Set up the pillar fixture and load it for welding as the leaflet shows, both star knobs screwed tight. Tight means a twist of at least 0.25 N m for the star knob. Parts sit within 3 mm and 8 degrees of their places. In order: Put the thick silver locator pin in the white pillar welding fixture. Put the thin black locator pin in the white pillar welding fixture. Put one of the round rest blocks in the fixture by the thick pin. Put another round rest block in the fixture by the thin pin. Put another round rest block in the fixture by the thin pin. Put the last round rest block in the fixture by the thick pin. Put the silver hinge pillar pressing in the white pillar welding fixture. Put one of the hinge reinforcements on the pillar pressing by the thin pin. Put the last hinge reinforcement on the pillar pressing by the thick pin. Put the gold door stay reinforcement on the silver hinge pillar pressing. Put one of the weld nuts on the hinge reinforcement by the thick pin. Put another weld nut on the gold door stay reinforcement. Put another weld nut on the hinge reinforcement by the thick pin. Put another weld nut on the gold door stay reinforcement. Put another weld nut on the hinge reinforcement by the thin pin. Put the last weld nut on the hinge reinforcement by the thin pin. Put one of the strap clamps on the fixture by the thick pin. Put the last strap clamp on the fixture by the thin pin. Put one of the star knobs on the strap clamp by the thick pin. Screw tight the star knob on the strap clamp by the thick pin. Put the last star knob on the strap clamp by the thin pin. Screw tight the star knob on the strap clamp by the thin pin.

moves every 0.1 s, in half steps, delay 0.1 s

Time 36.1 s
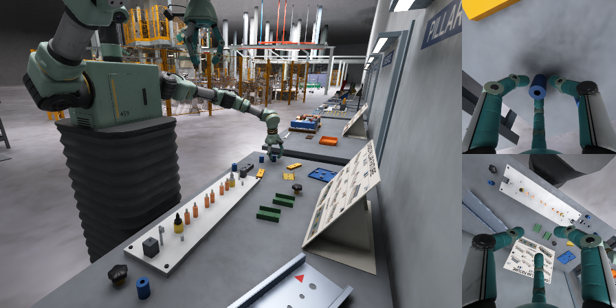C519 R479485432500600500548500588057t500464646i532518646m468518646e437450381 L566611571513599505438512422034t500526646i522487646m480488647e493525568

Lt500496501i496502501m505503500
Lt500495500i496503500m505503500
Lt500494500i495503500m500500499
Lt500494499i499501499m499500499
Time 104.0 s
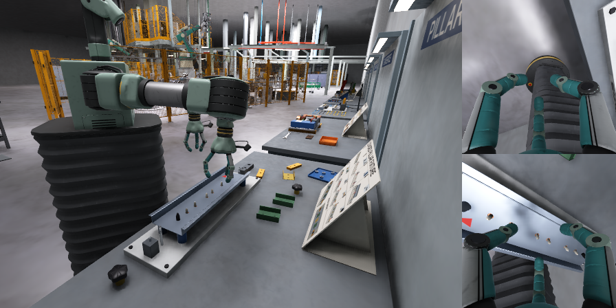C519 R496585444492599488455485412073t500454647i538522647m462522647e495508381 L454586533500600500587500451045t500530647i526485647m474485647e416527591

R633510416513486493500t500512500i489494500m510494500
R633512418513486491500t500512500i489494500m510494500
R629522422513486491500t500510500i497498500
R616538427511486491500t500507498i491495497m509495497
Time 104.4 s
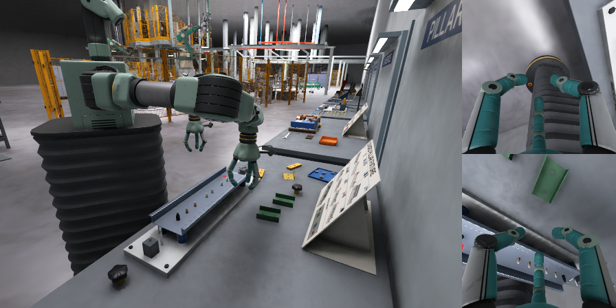C519 R519588430496600495462494408045t500469647i525515647m474515647e491508372 L455586533500600501587500451045t500530647i526485647m474485647e416527591

R587560445509490493500t500503500i496498500m503498500
R555574464t500506498i492495497m507496497
R525570484t500514495i485491493m515491493
R508554495500498498500t500502500i498499500m502499500
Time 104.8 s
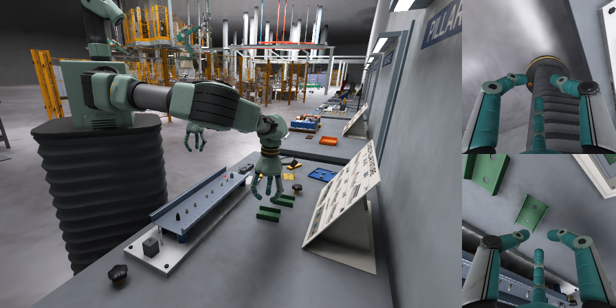C519 R533598422499600499467499406028t500477645i518511645m481511645e491514372 L455586533500600501587500451045t500530647i526485647m474485647e416527591

R500534500t500504499i494497498m505497499
R498520502t500493503i509505504m491505504
Rm493504503
hold
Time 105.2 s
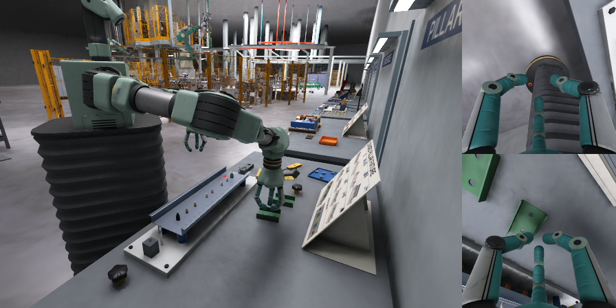C519 R534604421500600499468499405027t500477646i518510645m482510645e491517373 L454586533500600501587500451045t500530647i526485647m474485647e416527591

hold
R496498500
hold
hold
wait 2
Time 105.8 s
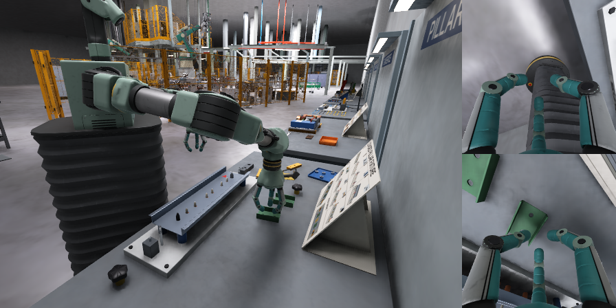C519 R534605421500600499468499405032t500476646i521512646m479512646e491517373 L454586533500600501587500451045t500530647i526485647m474485647e416527591

hold
R498496502
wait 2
R494516504502500500500t500504500i497498500m504498500
R492538503
R490554503t500504500i497498500m504498500
R494552502t500504500i497498500m504498500
R496536500t500504500i497498500m504498500
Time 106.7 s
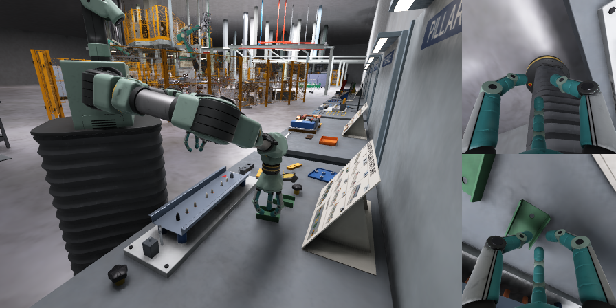C519 R533611422500600500468500405024t500480646i518510646m483510646e491521374 L454586533500600501587500451045t500530647i526485647m474485647e416527591

Rt500504500i496498500m504497500
Rt500504500i496498500m504497500
Rt500504500i496498500m504497500
Rt500504500i496498500m504497500
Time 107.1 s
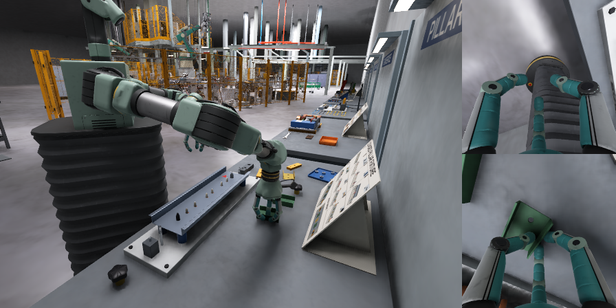C519 R533614422500600500468500405014t500485646i514508646m487507647e491523375 L455586533500600501587500451045t500530647i526485647m474485647e416527591

Rt500504500i496498500m500500499
Rt500504500i496498500
Rt500504500i496498500m499501500
Rt500499500i496497500
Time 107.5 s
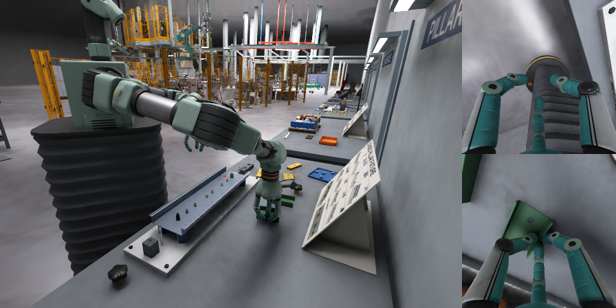C519 R533614422500600500468500405008t500489647i510506647m488507646e491523375 L454586533500600501587500451045t500530647i526485647m474485647e416527591

R498498500i496496500
Ri495496499m499500500
Rt500506498i494495496m506496497
Rt500516492i484490487m517490489
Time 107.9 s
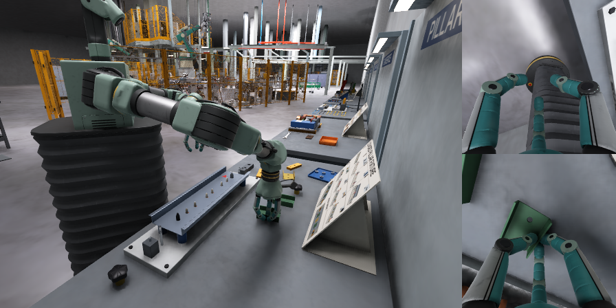C519 R533614422500600500468500405007t500488647i506505647m488507647e491523375 L454586533500600501587500451045t500530647i526485647m474485647e416527591

Rt500523486i475485478m526485480
Rt500524485i475483477m525485480
hold
R496482500t500522486
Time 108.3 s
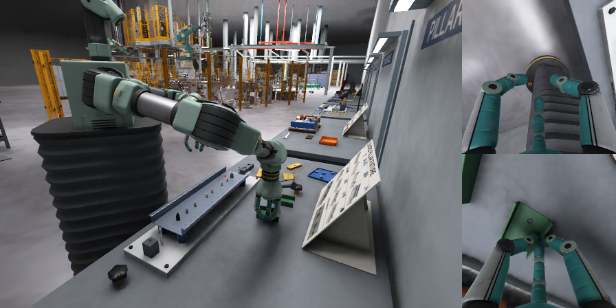C519 R533615422500600500468500405000t500491646i504504645m493505644e491523375 L455586533500600500587500451045t500530647i526485647m474485647e416527591

R496460502m523486481
R493428513
R487396535
R475386566
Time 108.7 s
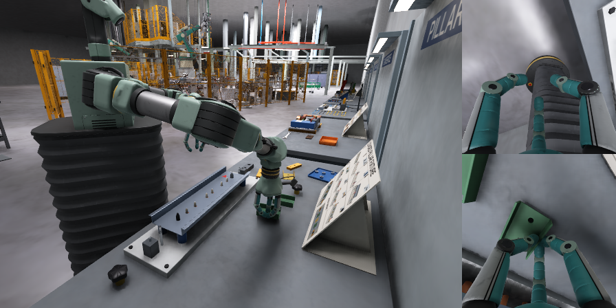C519 R533608423500600500468500405000t500491646i504504645m493505644e491518374 L455586533500600501587500451045t500530647i526485647m474485647e416527591

R462398601
R451420631
R446436646
R444442652
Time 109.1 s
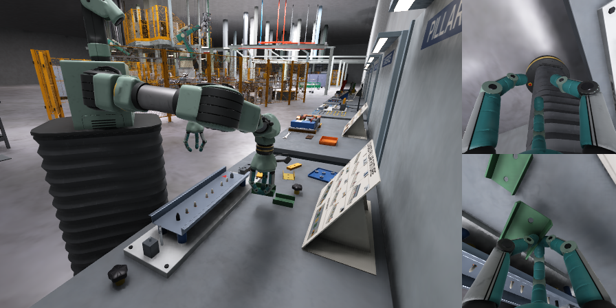C519 R527593439500600500468500405000t500491646i504504645m493505644e495512382 L454586533500600501587500451045t500530647i526485647m474485647e416527591

R442444652
R444444652
R442446652
R446452644
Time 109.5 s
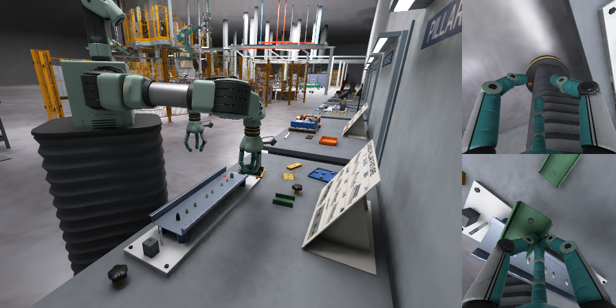C519 R518584464500600500468500405000t500491646i504504645m493505644e500508400 L455586533500600501587500451045t500530647i526485647m474485647e416527591

R449458630
R460474605
R470492574
R483506543
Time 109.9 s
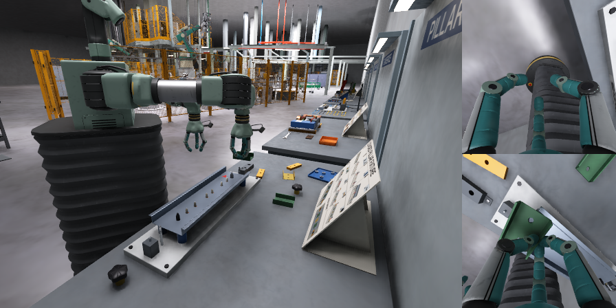C519 R511578485500600500468500405000t500491646i504504645m493505644e501506418 L454586533500600500587500451045t500530647i526485647m474485647e416527591

R490512519
R496510506
hold
hold
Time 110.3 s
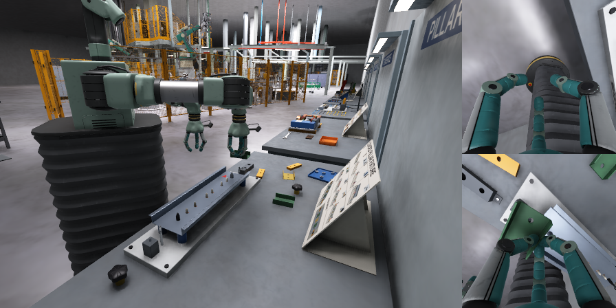C519 R509580489500600500468500405000t500491646i504504645m493505644e501508420 L454586533500600500587500451045t500530647i526485647m474485647e416527591

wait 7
R498496496
hold
hold
hold
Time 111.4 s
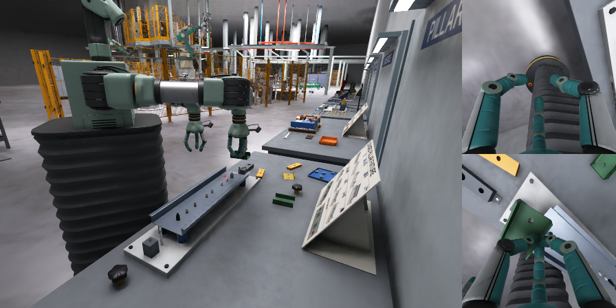C519 R509581489500600500468500405000t500491646i504504645m493505644e501508420 L454586533500600500587500451045t500530647i526485647m474485647e416527591

hold
B500502497
B500506490
B501510482
B501515475
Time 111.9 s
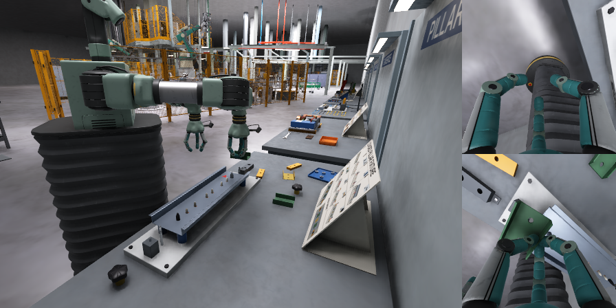C519 R509581487500600500466500406000t500491646i504504645m493505644e499508419 L456586533500600501586500449045t500530647i526485647m474485647e419527592

B502519469
B502524461
B503528454
B503532447
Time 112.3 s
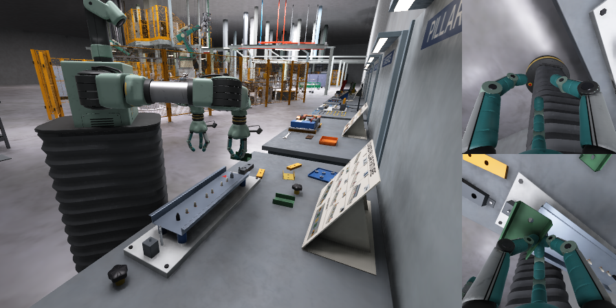C519 R509581482500600500455500411000t500491646i504505645m493505644e492508416 L461586534500600501579500439045t500530647i526485647m474485647e429527596

B504535442
B505538436
B505541430
B506544425
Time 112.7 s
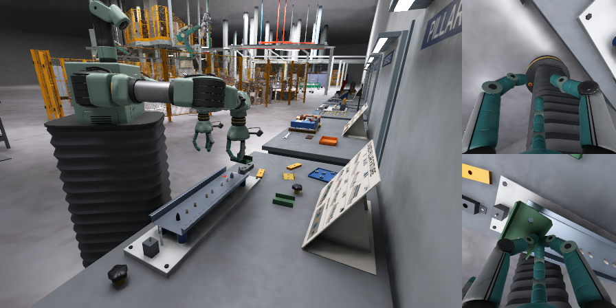C519 R508581475500600500441500419000t500491646i504504645m493505644e480508412 L468586533500600501569500428045t500530647i526485647m474485647e449527601

B506547421
B507549418
B507551415
B508552412
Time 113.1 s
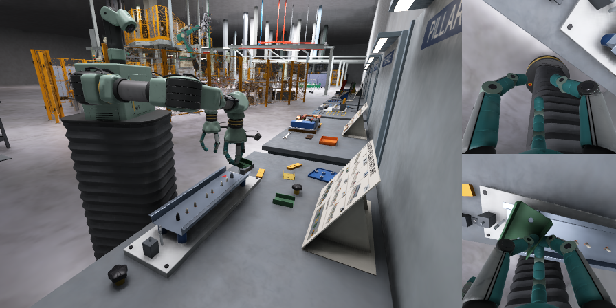C519 R504581465500600500425500434000t500491646i504505645m493505644e463508410 L479586531500600500551500414045t500530647i526485647m474485647e475527601

B508554409
B508555408
B508555408
B508555408
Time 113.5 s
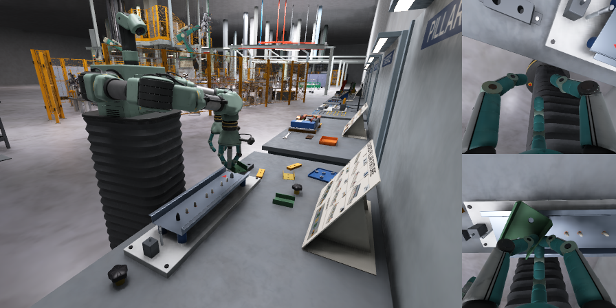C519 R497581455500600500409500458000t500491646i504505645m493505644e443508413 L491586525500600500525500403045t500530647i526485647m474485647e503527594

B508555408
B507554408
B508553410
B507552413
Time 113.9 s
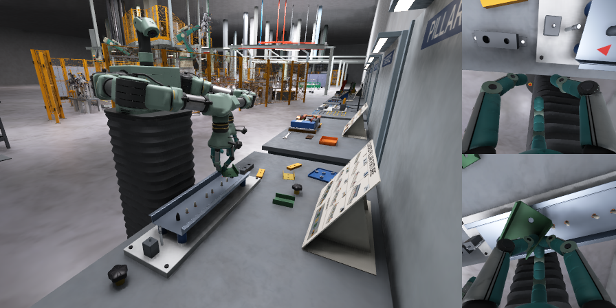C519 R489581448500600500402500479000t500491646i504505645m493505644e425508420 L498586518500600500503500400045t500530647i526485647m474485647e529527580

B507550416
B506548419
B506546423
B506543428
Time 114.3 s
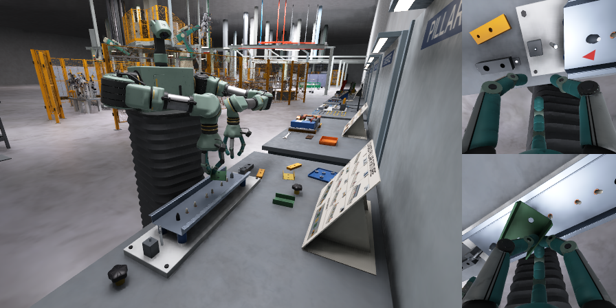C519 R478581443500600500400500504000t500491646i504505645m493505644e411508430 L505586508500600500478500402045t500530647i526485647m474485647e548527563

B505540433
B505536438
B504533444
B503529451
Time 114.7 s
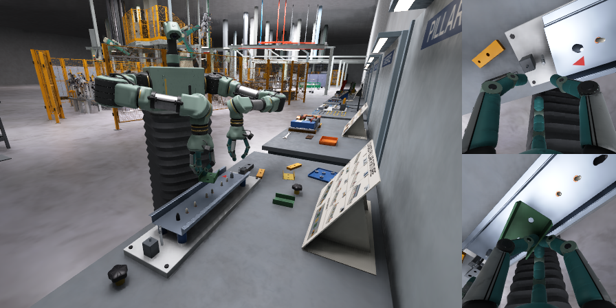C519 R472581441500600500402500519000t500491646i504505645m493505644e402508440 L508586501500600500463500407045t500530647i526485647m474485647e560527547

B502526457
B502522464
B502517471
B501512479
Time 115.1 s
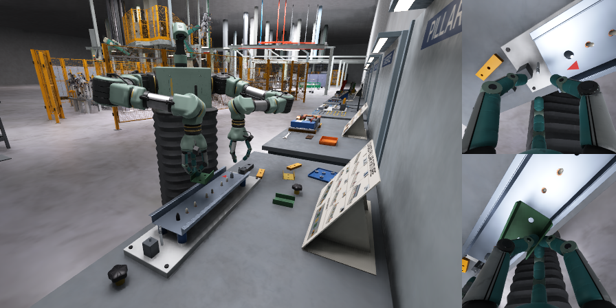C519 R467581440500600500405500530000t500491646i504505645m493505644e397508446 L509586496500600500453500412045t500530647i526485647m474485647e566527536

B501508486
hold
hold
hold
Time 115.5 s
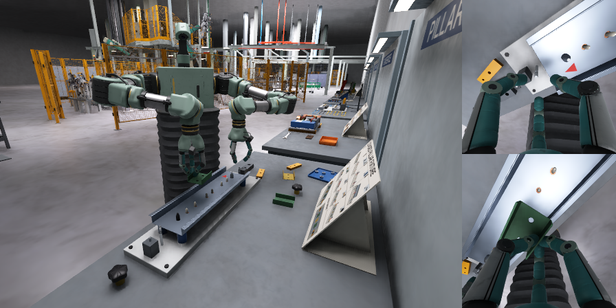C519 R465581440500600500405500532000t500491646i504505645m493505644e396508448 L509586495500600500452500412045t500530647i526485647m474485647e567527534

R493486489500504498500
R488482471498508498500
R479498438498514496500
R469528413496520494500
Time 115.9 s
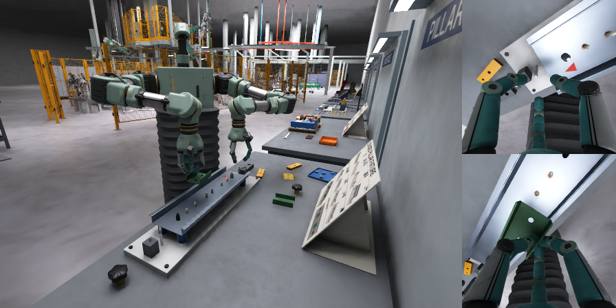C519 R464580434501600500407501536000t500491646i504505645m493505644e395507448 L509586495500600500452500412045t500530647i526485647m474485647e567527534

R465548405497522492500
R469554415497520492500
R479546442496514494500
R486538469
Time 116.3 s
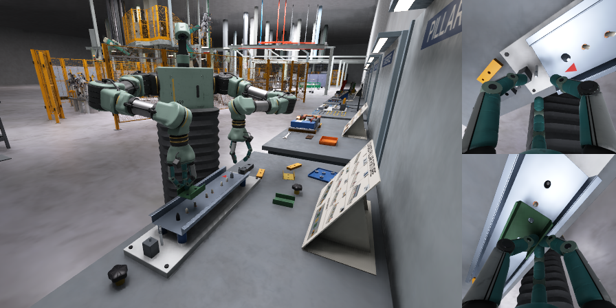C519 R460588421505600498411505545000t500491646i504505645m493504644e392514448 L509586495500600500452500412045t500530647i526485647m474485647e567527534

R493526487
R496516498
hold
hold
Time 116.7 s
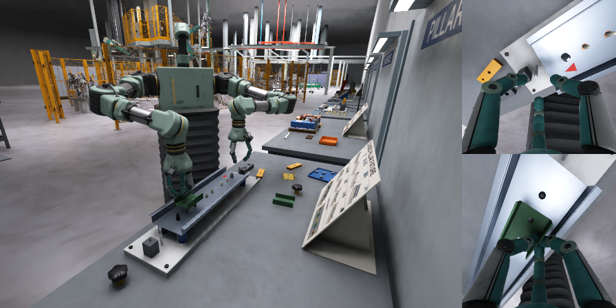C519 R459592419505600498412506546000t500491646i504505645m493505644e392516448 L509586495500600500452500412045t500530647i526485647m474485647e567527534

hold
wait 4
R500498502
R502502502
R504506504
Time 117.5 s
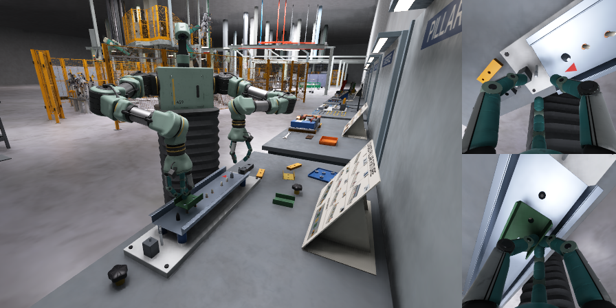C519 R459592419505600497412506546000t500491646i504505645m493505644e393516448 L509586495500600500452500412045t500530647i526485647m474485647e567527534

R504508504
R504510504
R502510502
R500512502
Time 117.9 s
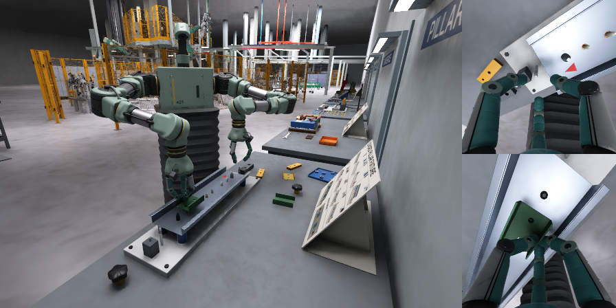C519 R460594420505600497412506546000t500491646i504505645m493505644e394518449 L509586495500600500452500412045t500530647i526485647m474485647e567527534

R498510502
R498510504
R498510504
R500510504
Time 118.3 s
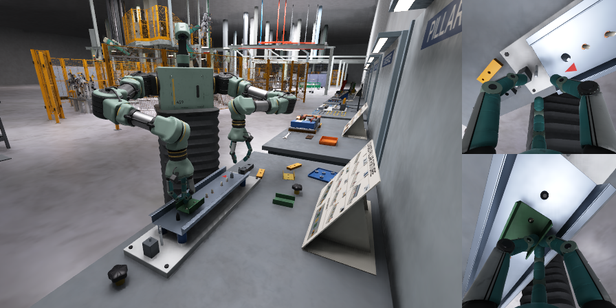C519 R460597420505600497412506546000t500491646i504504645m493505644e394519449 L509586495500600500452500412045t500530647i526485647m474485647e567527534

R498510502
R498510502
R498510502
R498508502
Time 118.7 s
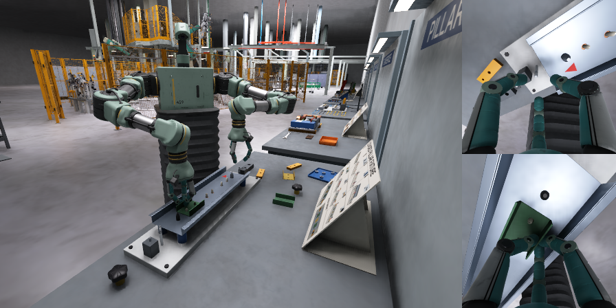C519 R460599420505600497412506546000t500491646i504505645m493505644e394521449 L509586495500600500452500412045t500530647i526485647m474485647e567527534

hold
R498496502
hold
hold
hold
